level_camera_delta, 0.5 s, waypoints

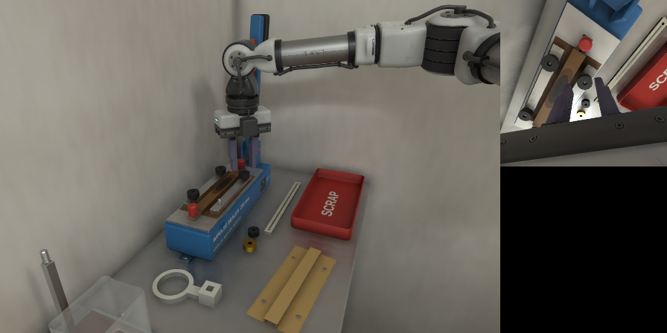R -16 310 670, 0 100 0, 93 0 37, 34. Base. Camera 428, 0 43 90, 100 0 0

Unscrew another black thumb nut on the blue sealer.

R502522498500500501500 B500500500
